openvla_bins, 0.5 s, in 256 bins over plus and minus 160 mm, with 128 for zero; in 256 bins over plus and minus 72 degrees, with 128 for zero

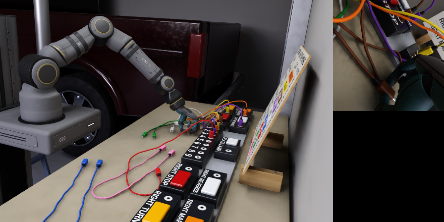R 90 91 1187, -6 98 16, 99 8 -9, 4, tips 14 27 91, 17 49 92, 5 38 53. Base. Camera 432, 6 -95 -29

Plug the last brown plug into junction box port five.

128 128 126 95 124 129 0 128 126 128 128 129 129 128 128 128 128 128 128
